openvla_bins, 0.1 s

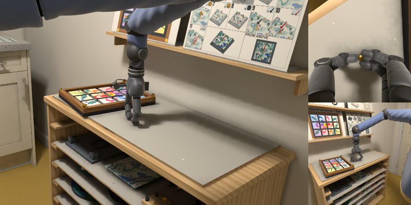R -79 69 1255, -7 94 32, -22 -33 92, 3, tips 0 -15 158, 15 12 160, -15 10 159. Base. Camera 493, 7 -94 -33

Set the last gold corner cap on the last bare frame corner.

128 128 128 128 128 128 0 128 128 128 128 128 128 128 128 128 128 128 128
